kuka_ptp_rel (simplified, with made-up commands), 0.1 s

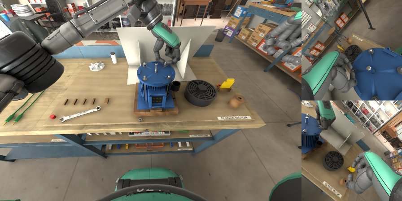R joints 150 96 -101 128 96 -90 25, 378 -332 276, 0 1 -100, 98 17 0, 11, tips 17 29 106, 17 66 108, 6 43 74, -10 41 66, -21 39 60. L joints 98 12 -73 65 112 -83 -52, 515 -80 183, 0 0 -100, 29 96 0, 3, tips 18 -33 107, 18 -57 107, 6 -45 62, -10 -43 56, -22 -42 51. Torso joints 226. Base. Head -2 43. Camera 145 -3 410, 62 -2 -78, -3 -100 0

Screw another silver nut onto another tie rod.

R: GRIP(10.8)
L: PTP_REL {A1 0.32, A2 3.41, A3 -1.16, A4 6.30, A5 -3.64, A6 5.44, A7 11.56}
L: GRIP(6.0)
L: SET_index({index_x -1.0, index_y -2.0, index_z -0.2})
